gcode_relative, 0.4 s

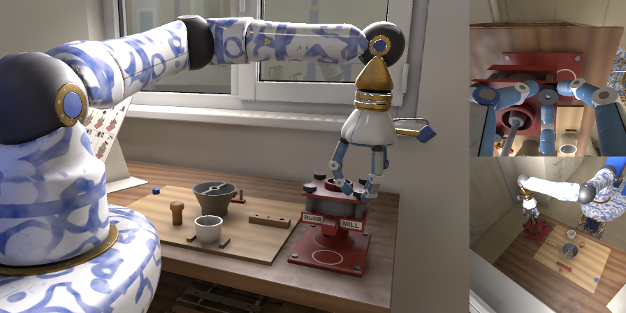R 459 -316 134, 5 5 -100, -87 49 -2, 27, tips 0 -22 145, 18 11 146, -19 11 145. Camera -244 -387 352, 89 41 -23, 42 -91 0

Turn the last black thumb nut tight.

G91 G1 X0.2 Y0.4 Z0.5 A-3.1 B-1.3 C50.5 S32.5
M100 (thumb) 0.0 -2.1 0.9
M100 (index) 2.3 1.1 1.0
M100 (middle) -2.4 1.4 1.3
